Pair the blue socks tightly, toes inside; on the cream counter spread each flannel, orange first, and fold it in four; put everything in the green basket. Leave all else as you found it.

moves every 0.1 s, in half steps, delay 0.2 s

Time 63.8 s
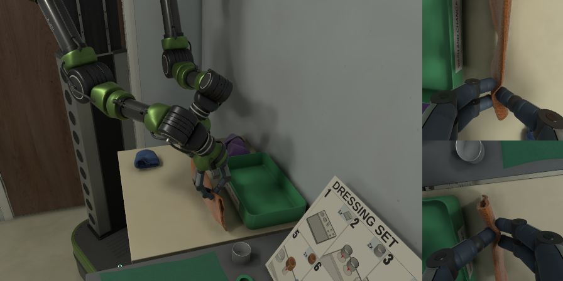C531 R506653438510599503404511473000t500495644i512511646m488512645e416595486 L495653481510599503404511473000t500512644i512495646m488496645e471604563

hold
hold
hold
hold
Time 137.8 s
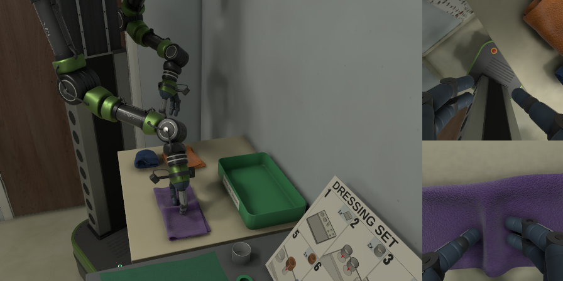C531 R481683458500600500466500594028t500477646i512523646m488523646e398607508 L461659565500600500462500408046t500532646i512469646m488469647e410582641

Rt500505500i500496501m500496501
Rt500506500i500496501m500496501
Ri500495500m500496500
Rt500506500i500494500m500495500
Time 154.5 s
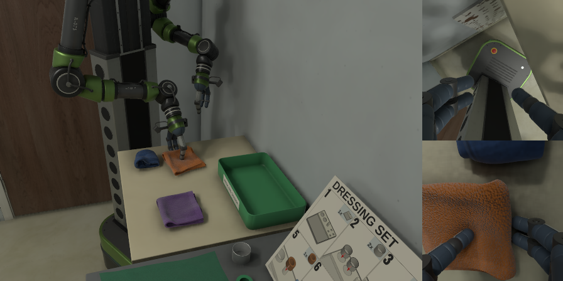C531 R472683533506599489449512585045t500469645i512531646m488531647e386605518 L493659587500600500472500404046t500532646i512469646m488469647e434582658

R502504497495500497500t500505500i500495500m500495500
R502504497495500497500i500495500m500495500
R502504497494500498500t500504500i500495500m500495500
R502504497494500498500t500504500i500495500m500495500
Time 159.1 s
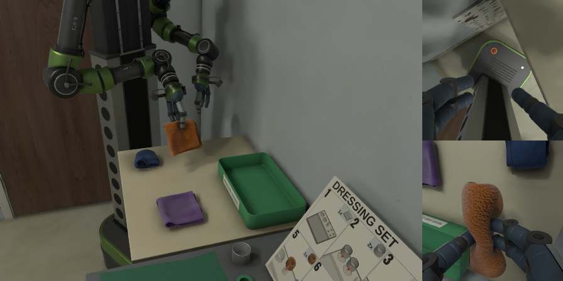C531 R474651529517594471452534581012t500475646i512503646m488504647e384604512 L493659587500600500472500404046t500532646i512469646m488469647e434582658

hold
hold
hold
hold
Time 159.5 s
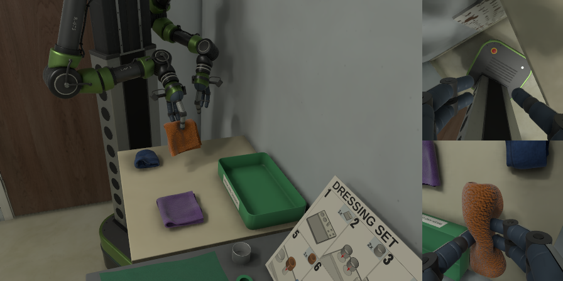C531 R474651529517594471452534581012t500475646i512503646m488504647e384604512 L493659587500600500472500404046t500532646i512469646m488469647e434582658

hold
hold
hold
R535492470498504499500
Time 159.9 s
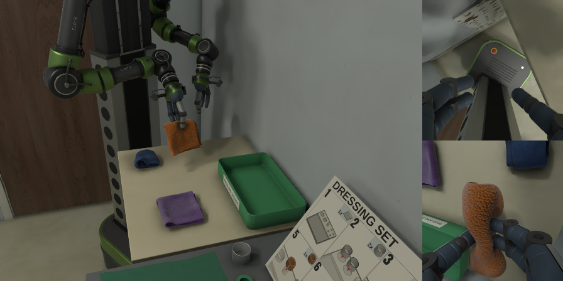C531 R474651529517594471452534581012t500475646i512503646m488504647e384604512 L493659587500600500472500404046t500532646i512469646m488469647e434582658

R568484442497506498500
R595478417494508498500
R600474413492508497500
R602474410491508496500
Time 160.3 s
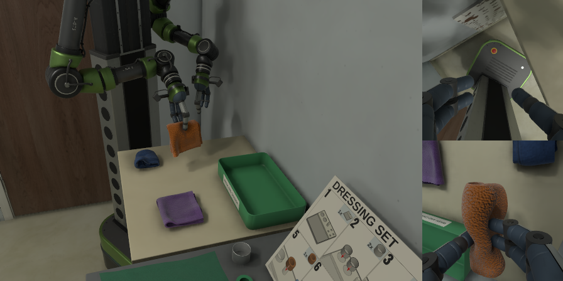C531 R481649524517594470454535582012t500475646i512503646m488504647e386606520 L492659587500600500472500404046t500532646i512469646m488469647e434582658

R602476410492510494500
R601480409493510495500
R601482409493508495500
R599486408495508497500
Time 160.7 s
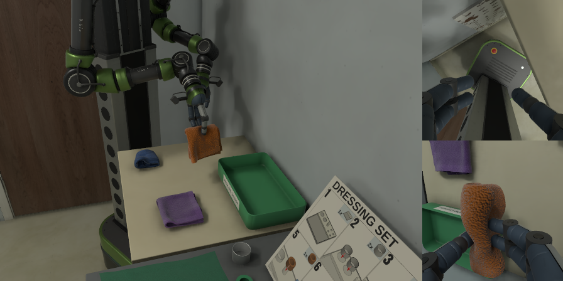C531 R499645508517592465459539582011t500475646i512503646m488504647e399609529 L493659587500600500472500404046t500532646i512469646m488469647e434582658

R598488407495508497500
R596494406495508497500
R597498404495508497500
R595502403497508498500
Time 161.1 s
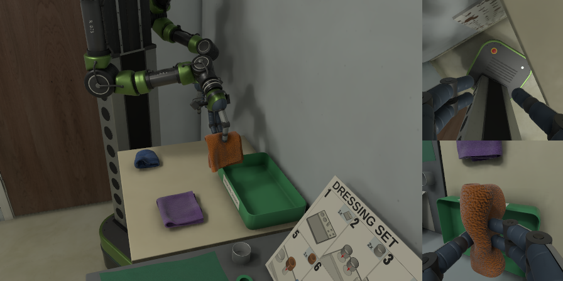C531 R516643492516591462464541583011t500475646i512503646m488504647e417610531 L493659587500600500472500404046t500532646i512469646m488469647e434582658

R595502403497508498500
R595502403497508498500
R594504404497506498500
R590506407497506498500
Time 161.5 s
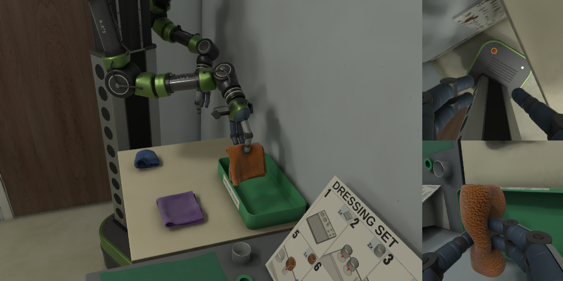C531 R532644475515590459468543584011t500475646i512503646m488504647e436607527 L493659587500600500472500404046t500532646i512469646m488469647e434582658

R583514414497506498500
R564532435494506498500
R543554462492504497500
R517572492491502496500
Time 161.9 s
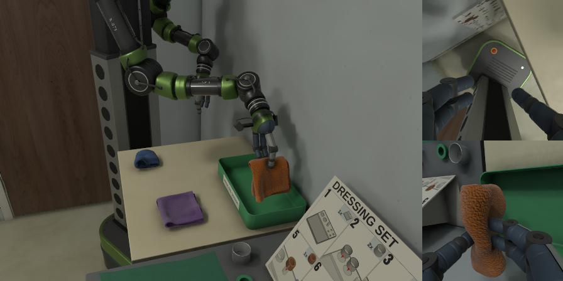C531 R548645459514589457471545585011t500475646i512503646m488504647e453601520 L493659587500600500472500404046t500532646i512469646m488469647e434582658

R499580519489500495500
R484576545487500494500
R478570565486500493500
R475562572485500494500
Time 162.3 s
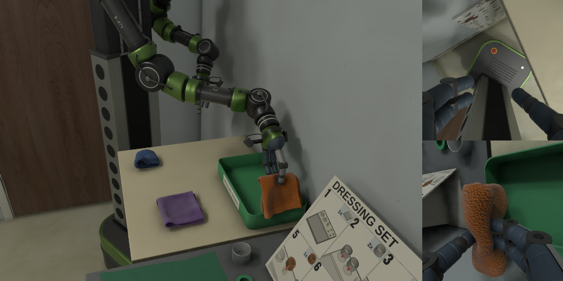C531 R551658458515587452473550582011t500475646i512503646m488504647e456599521 L493659587500600500472500404046t500532646i512469646m488469647e434582658

R476562571485500494500
R479562563486500495500
R482562555488500497500
R483560549488500497500
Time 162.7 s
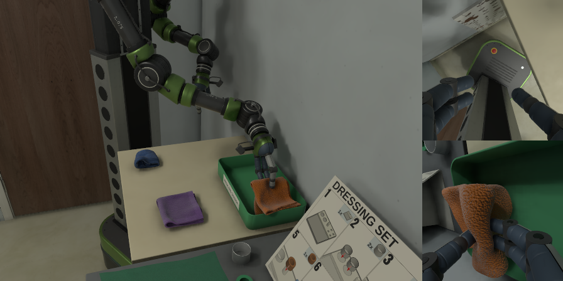C531 R547669470518581445475558578011t500475646i512503646m488504646e455601526 L493659587500600500472500404046t500532646i512469646m488469647e434582658

R485556543491500496500
R490538529
R494518515498500499500
hold
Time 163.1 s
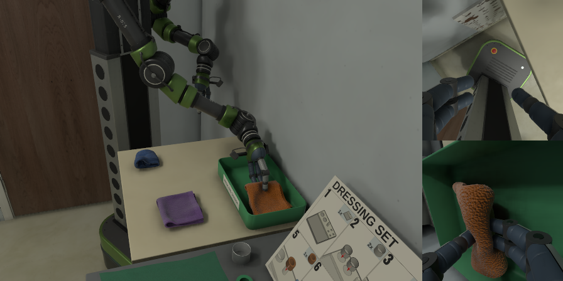C531 R545679478519577439477564573011t500475646i512502646m488503646e460598529 L493659587500600500472500404046t500532646i512469646m488469647e434582658

hold
hold
R498496499i500495498
Rt500505498i500504500m500503499
R498496499t500496499i500520501m500519501
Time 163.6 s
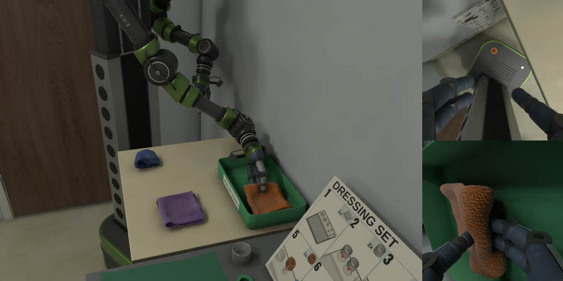C531 R545681479519577439477564573011t500475646i512502646m488503646e460597529 L493659587500600500472500404046t500532646i512469646m488469647e434582658

R498496499t500490500i500529501m500528501
Rt500488500i500525500m500525500
R497494501i500519499m500519499
R497496501t500496500i500511500
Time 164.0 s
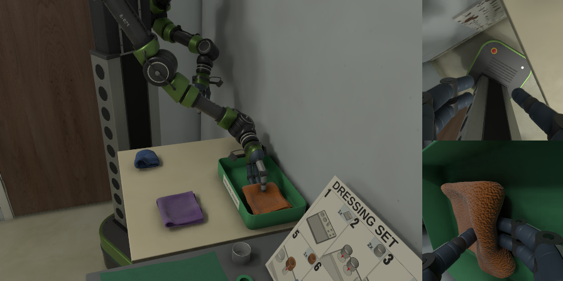C531 R545680479519577439477564573035t500470645i512522647m488522647e460598529 L493659587500600500472500404046t500532646i512469646m488469647e434582658

R497498501i500510500m500511500
R497498501i500509501m500509501
Rm500509501
Ri500508501
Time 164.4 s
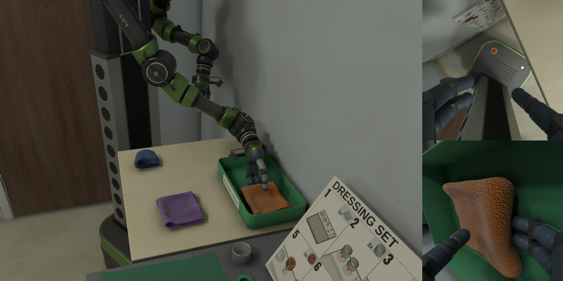C531 R545679479520577439477564573052t500464645i512532646m488532646e459598529 L493659587500600500472500404046t500532646i512469646m488469647e434582658

R496500499
R494500501
R495500504
R491500513
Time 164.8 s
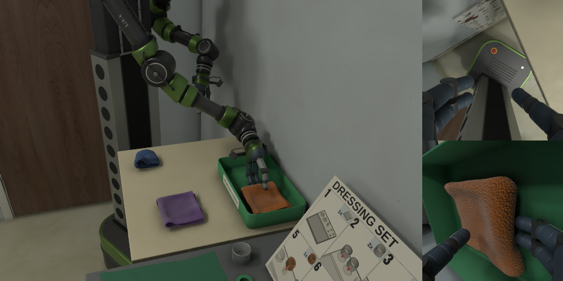C531 R545679479520577439477564573055t500463645i512536646m488536646e458599529 L493659587500600500472500404046t500532646i512469646m488469647e434582658

R489498527502500501500
R482496544503500502500i500503501
R480488554506500502500m500503501
R481464550512500503500m500501501
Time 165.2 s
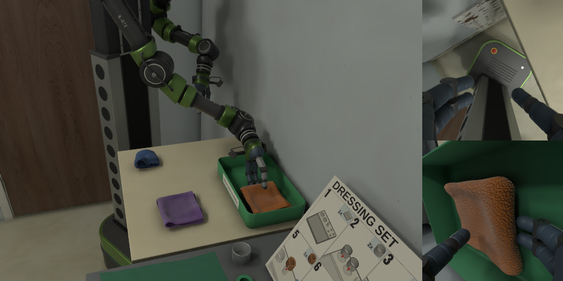C531 R544678481519577440477563574057t500463645i512538647m488538646e456600530 L493660587500600500472500404046t500532646i512469646m488469647e434582658

R485432540517500504500i500498500m500498500
R490404529520500506500i500496499m500495499
R491398523522500507500
R494424513i500497500m500497500
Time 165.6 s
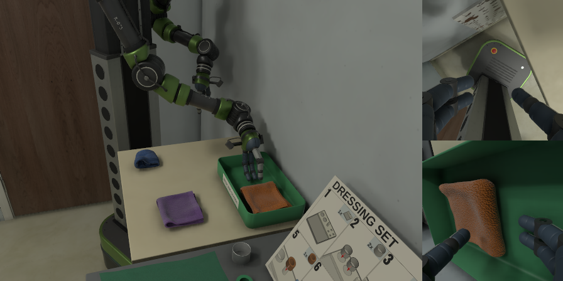C531 R541671490518582445475557578058t500463645i512539647m488539647e445605532 L493659587499600500472500404046t500532646i512469646m488469647e434582658

R497460505508500503500
Ri500499500
hold
hold
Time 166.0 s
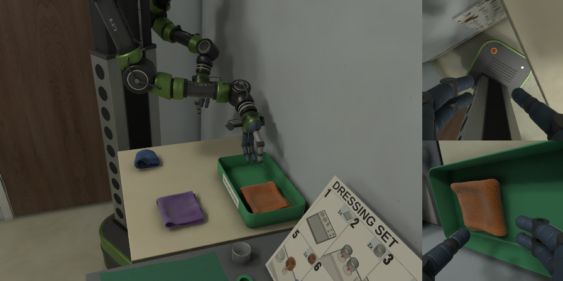C531 R540660492515587452473550582055t500463645i512536647m488536647e442606532 L493659587500600500472500404046t500532646i512469646m488469647e434582658

R456506482504500501500t500501500i500499500m500499500
R414514466511498502500t500505499i500497499m500496499
R380516452514498505500t500503500i500497500m500496500
R374512450514496505500i500498500m500498500
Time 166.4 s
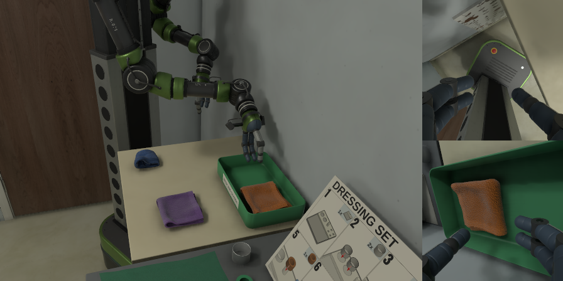C531 R537660491515587454473549583054t500464645i512535647m488535647e436607531 L493660587499600500472500404046t500532646i512469646m488469647e434582658

R371506451514498505500t500505500i500496500m500496500
R373506452515498506500t500501500i500499500m500499500
R374506450515498506500t500505499i500497499m500496499
R377510450514498505500t500499500i500500501m500501500
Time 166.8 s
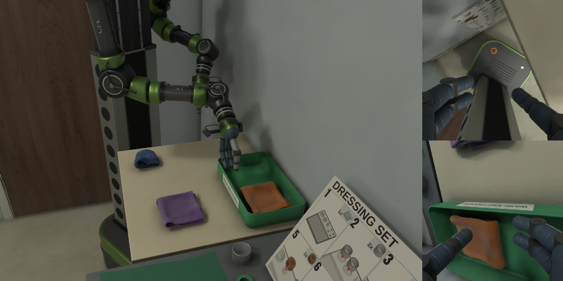C531 R515662482513592462471540587046t500468645i512531646m488531647e416610531 L493659587500600500472500404046t500532646i512469646m488469647e434582658

R378518451514498505500m500501500
R380528452513498506500i500501501
R383542454513498506500
R393548458511498505500
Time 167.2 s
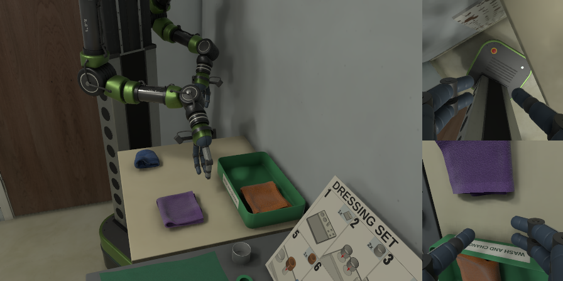C531 R494665474511595471468531590045t500469645i512531647m488531646e401609536 L493659587500600500472500404046t500532646i512469646m488469647e434582658

R427538472
R463520487
hold
R498500499500500500500
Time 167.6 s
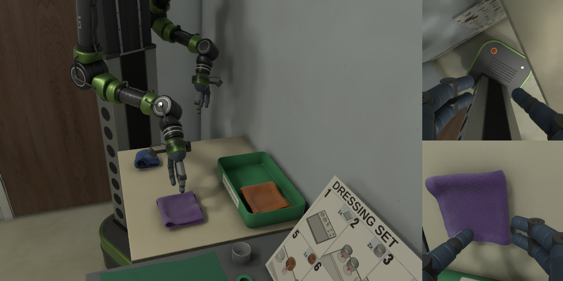C531 R477672467509597477466524591046t500468645i512531647m488531646e395608543 L493659587500600500472500404046t500532646i512469646m488469647e434582658

R500500500
hold
R500502500502500501500
R502514497505500503500
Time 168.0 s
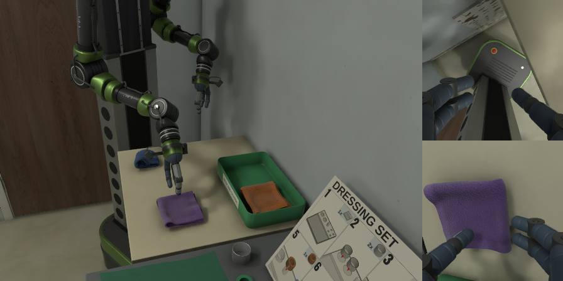C531 R477672467509597477466524591046t500468645i512531647m488531646e395608543 L493659587500600500472500404046t500532646i512469646m488469647e434582658

R504528491508500503500
R505540489511502505500
R505544486512502503500
R505544486514502505500
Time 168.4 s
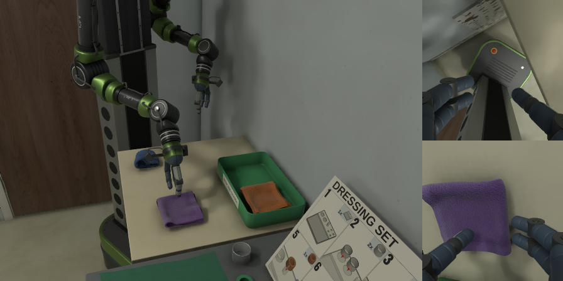C531 R477675467507598480466521592046t500468645i512531647m488531646e398609542 L493659587500600500472500404046t500532646i512469646m488469647e434582658

R503542488512500503500
R503528492
hold
R500504500502500501500
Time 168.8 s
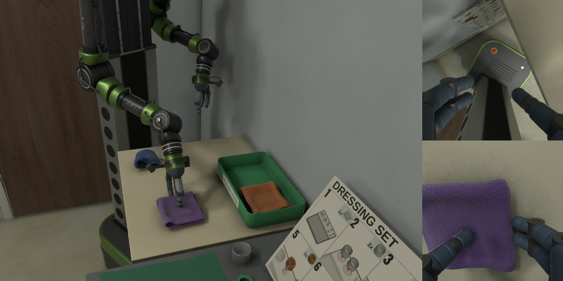C531 R478683464504599488466513593046t500468645i512531647m488531646e403610539 L493659587500600500472500404046t500532646i512469646m488469647e434582658

Rt500498501
hold
R500504500500500500500t500503501i500495499m500496500
R500504500498500499500t500504500i500494499
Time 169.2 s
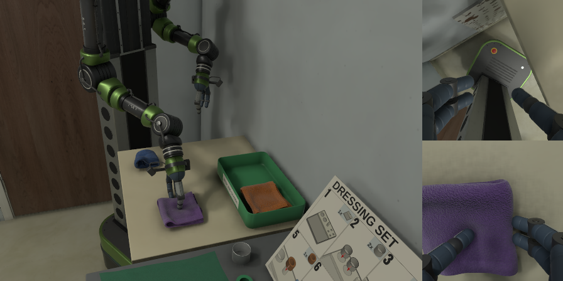C531 R478683464504599488466512593045t500469645i512531647m488531646e404610538 L493659587500600500472500404046t500532646i512469646m488469647e434582658

R501504498497500498500t500504500m500495500
R501504498496500499500t500505500i500495500m500496500
R501504498494500498500i500496500m500496500
R501504498494500498500t500504500i500496500m500496500
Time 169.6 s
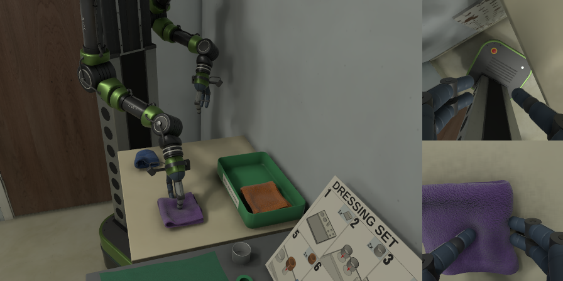C531 R478683464505599486466515593038t500472645i512526646m488527646e403610539 L493659587500600500472500404046t500532646i512469646m488469647e434582658

R500506500494500498500t500505500i500495500m500495500
R499504497494500498500
R499504497494500498500t500505500i500495500m500495500
R499504497494500498500t500499500i500495500m500495500
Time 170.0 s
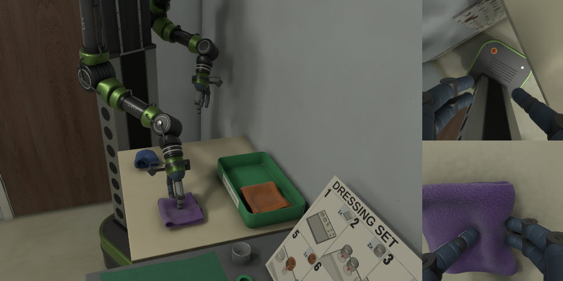C531 R479683463506598482467519592030t500475645i512522647m488523646e402610539 L493659587500600500472500404046t500532646i512469646m488469647e434582658

R499506497494500498500t500499500i500495500m500495500
R501504498494500498500i500495500m500495500
R501504498492500497500i500495500m500495500
R501504498i500494500m500495500
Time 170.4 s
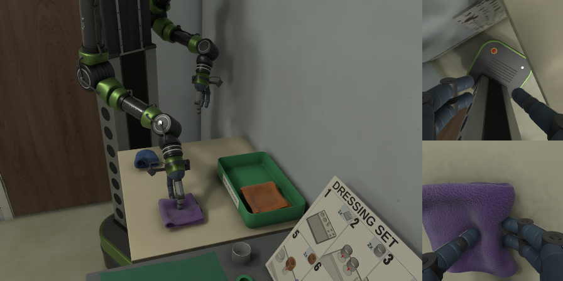C531 R479684462508597478467523592027t500475645i512518647m488519647e402609539 L493659587500600500472500404046t500532646i512469646m488469647e434582658

R501504496494500498500i500494500m500495500
Ri500494500m500495500
R499504497497500498500i500494500m500495500
Rt500501500i500493500m500494500
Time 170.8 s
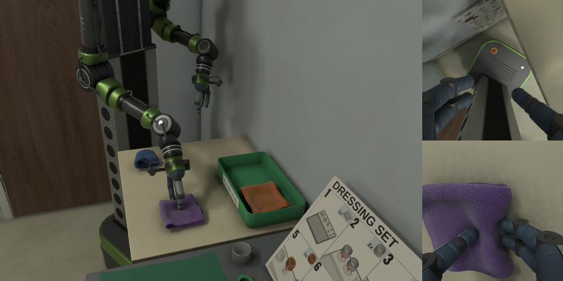C531 R479684462509596475467527591023t500474646i512513647m488514647e401609539 L493659587500600500472500404046t500532646i512469646m488469647e434582658

Rt500501500i500493499m500494500
Ri500493499m500494500
Ri500492499m500493500
Rt500502499m500493499
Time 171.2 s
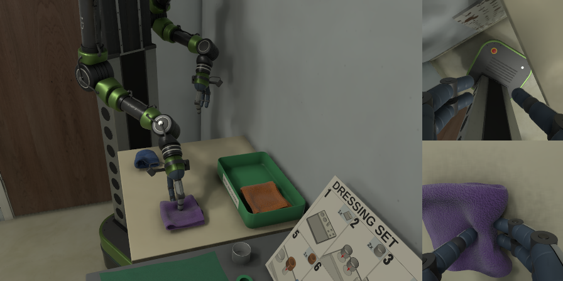C531 R479684462510596474467528590020t500472646i512508648m488510648e401609540 L493659587500600500472500404046t500532646i512469646m488469647e434582658

Rt500502499i500493499m500492499
Ri500496498m500496498
Rt500507498i500495497m500495497
Rt500511497i500493496m500494496
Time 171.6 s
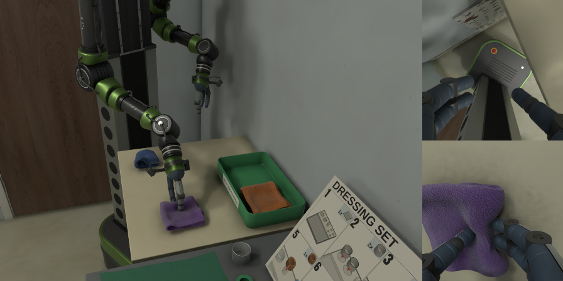C531 R479684462510596474467528590018t500470646i512504647m488505647e401609540 L493659587500600500472500404046t500532646i512469646m488469647e434582658

R500482500t500512497i500493496m500493496
R500450500498500499500
R501420498496500499500m500494498
R501406498494500498500
R501402498494500498500
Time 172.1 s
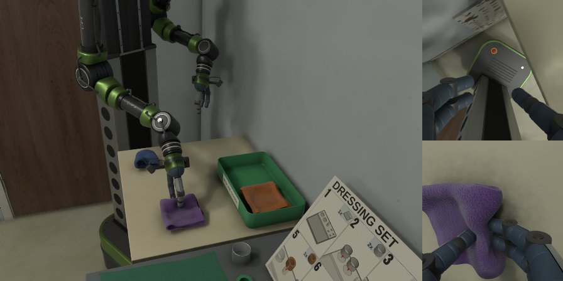C531 R479677461510596473468529590012t500473645i512502646m488504646e399609541 L493659587500600500472500404046t500532646i512469646m488469647e434582658

R499404497494500498500
R501402496
R501404496496500499500i500495498
R501424498496500499500
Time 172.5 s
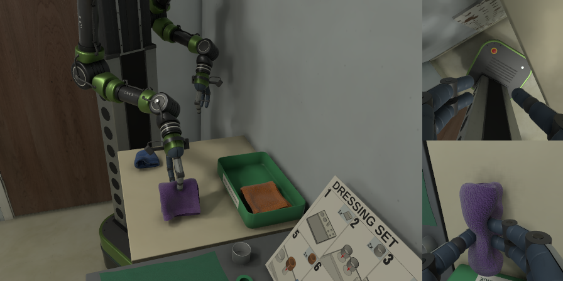C531 R479660461511595470468532589012t500473645i512502645m488503646e397608542 L493659587500600500472500404046t500532646i512469646m488469647e434582658

R501456498
R500484500498500499500
hold
hold
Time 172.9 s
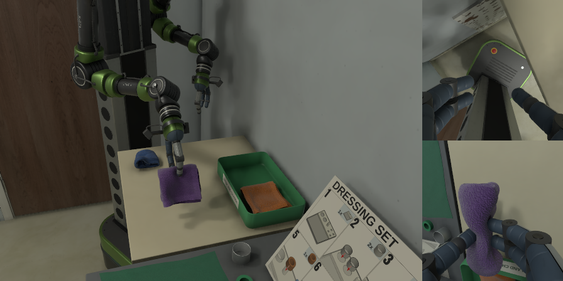C531 R479651460511594468468534588012t500473645i512502646m488503646e396608542 L493659587500600500472500404046t500532646i512469646m488469647e434582658

hold
hold
hold
hold
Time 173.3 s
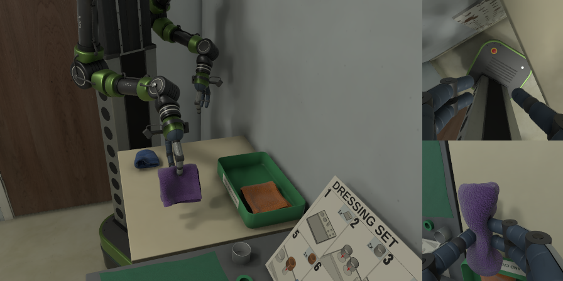C531 R479651460512594468468534588012t500473645i512502646m488503646e396608543 L493659587500600500472500404046t500532646i512469646m488469647e434582658

hold
hold
hold
hold
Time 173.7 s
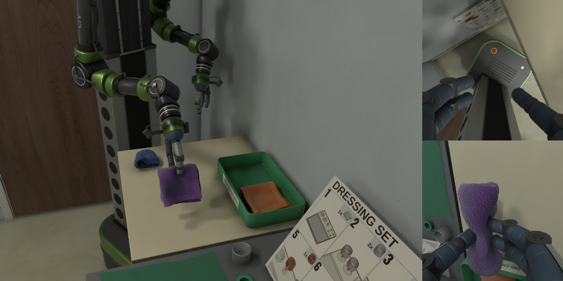C531 R479651460512594468468534588012t500473645i512502646m488503646e396608543 L493659587500600500472500404046t500532646i512469646m488469647e434582658

hold
hold
hold
hold
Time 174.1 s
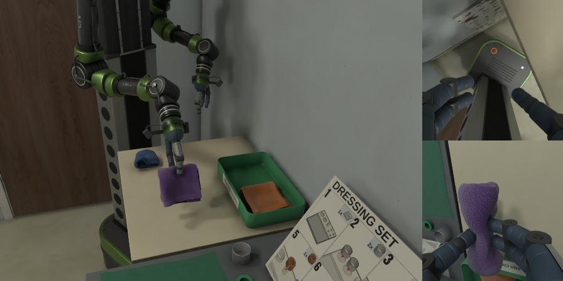C531 R479651460512594468468534588012t500473645i512502646m488503646e396608543 L493659587500600500472500404046t500532646i512469646m488469647e434582658

hold
hold
hold
hold
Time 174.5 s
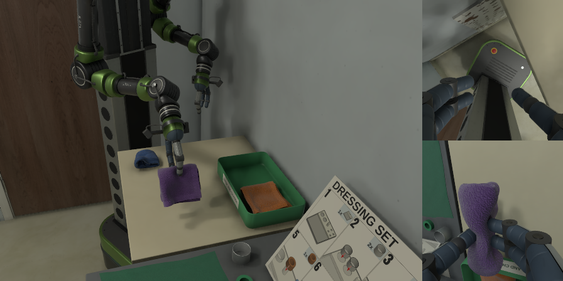C531 R479651460512594468468534588012t500473645i512502646m488503646e396608543 L493659587500600500472500404046t500532646i512469646m488469647e434582658

hold
hold
hold
R545488504496500499500
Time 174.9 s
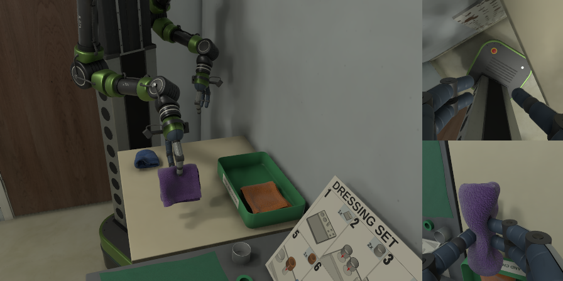C531 R479651460512594468468534588012t500473645i512502646m488503646e396608543 L493659587500600500472500404046t500532646i512469646m488469647e434582658

R590478510494502498500
R627468512492502497500
R635468512492502497500
R635472508492502497500
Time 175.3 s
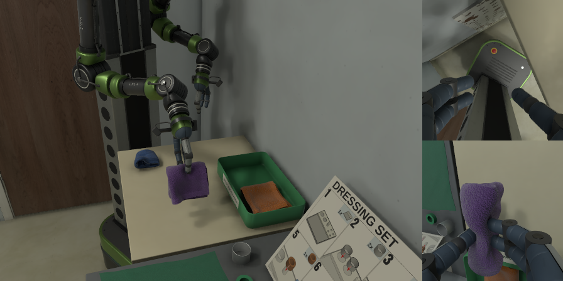C531 R491648462512593465469537588012t500473645i512502646m488503646e403610536 L492659587500600500472500404046t500532646i512469646m488469647e434582658

R635476505492502497500
R634484499493502495500
R634490492493502495500
R634496485
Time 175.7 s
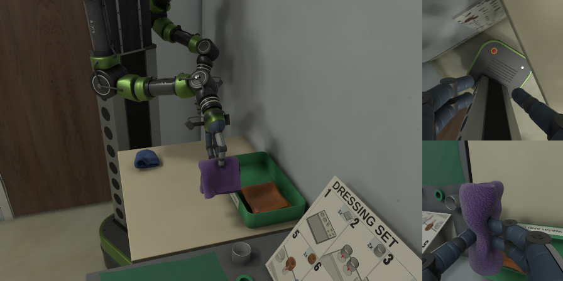C531 R515644462513591461471541586012t500473645i512502646m488503646e422610528 L493659587500600500472500404046t500532646i512469646m488469647e434582658

R633502479497502498500
R630506477497502498500
R621514479494502498500
R593532488492500497500
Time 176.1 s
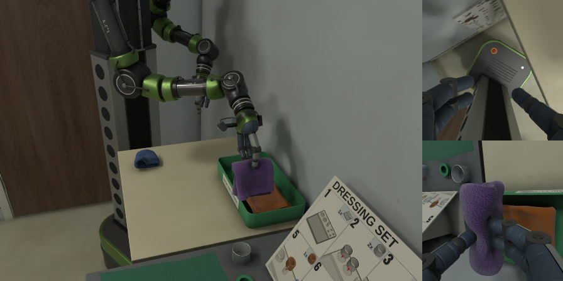C531 R538644459513590458472544586012t500474645i512502646m488503646e443605522 L493659587500600500472500404046t500532646i512469646m488469647e434582658

R557554502489500495500
R515568527487500494500
R491568549485500494500
R478566567485498494500
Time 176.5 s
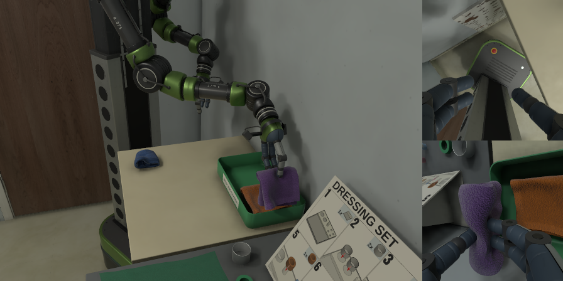C531 R551652458514587453474549583011t500474645i512502646m488503646e455600521 L493660587499600500472500404046t500532646i512469646m488469647e434582658

R475564572485498494500
R476564571485500494500
R477562566485500494500
R478558560486500495500
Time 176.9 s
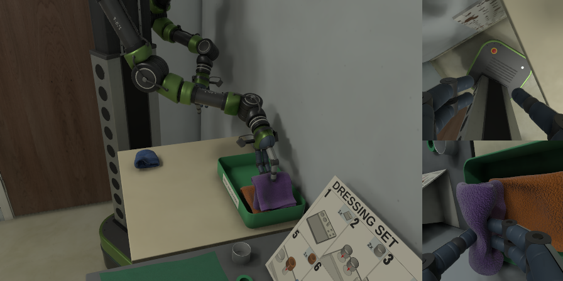C531 R547663470517582445475557578011t500474645i512502645m488503646e452602526 L493659587500600500472500404046t500532646i512469646m488469647e434582658

R480552554488500497500
R487534537492500497500
hold
hold
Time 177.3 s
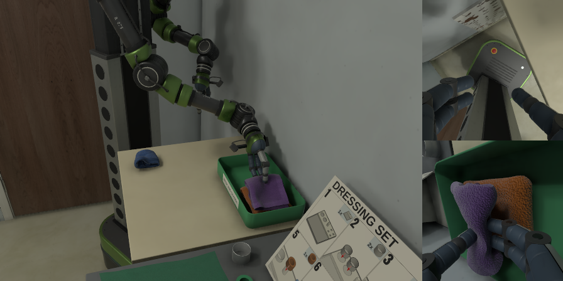C531 R544672480519577439476564573011t500474645i512501645m488502646e452602530 L493659587500600500472500404046t500532646i512469646m488469647e434582658

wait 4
Rm500496498
R497496501t500504499i500504500m500505500
Rt500496500i500520502m500520502
R497494501t500491500i500530501m500529501
